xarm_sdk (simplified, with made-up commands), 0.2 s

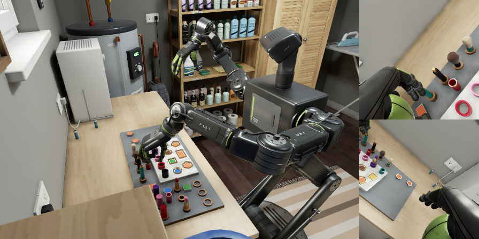R 289 -381 294, 0 -1 -100, 100 0 0, 96, tips 15 -12 123, 21 106 124, 4 106 125, -13 107 122, -28 104 102. L 597 -26 113, 1 0 -100, -92 39 -1, 29, tips 14 -25 124, 24 -69 125, 6 -69 125, -10 -41 66, -22 -39 59. Camera 786 659 674, -34 -80 -49, -91 41 -3
right.set_servo_cartesian([289.0, -381.0, 294.4, -179.9, 0.4, 90.1])
right.set_gripper_position(850)
right.move_thumb(14.9, -12.0, 123.1)
right.move_index(21.1, 105.6, 124.2)
right.move_middle(4.0, 106.3, 125.3)
right.move_ring(-12.5, 106.7, 121.6)
right.move_little(-28.1, 104.4, 102.2)
left.set_servo_cartesian([597.1, -26.3, 113.1, -179.4, 0.2, -113.0])
left.set_gripper_position(259)
left.move_thumb(14.4, -25.0, 123.9)
left.move_index(24.2, -69.5, 125.5)
left.move_middle(6.2, -69.0, 125.1)
left.move_ring(-9.9, -40.6, 66.3)
left.move_little(-21.6, -39.4, 59.0)

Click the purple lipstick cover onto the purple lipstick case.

right.set_servo_cartesian([288.8, -381.0, 294.3, -179.9, 0.4, 90.1])
left.set_servo_cartesian([612.6, 20.3, 106.4, -179.6, 0.4, -113.0])
left.set_gripper_position(260)
left.move_thumb(14.5, -24.8, 123.9)
left.move_index(24.1, -69.5, 125.5)
left.move_middle(6.2, -69.1, 125.1)
left.move_ring(-10.0, -40.6, 65.9)
left.move_little(-21.4, -39.3, 58.7)
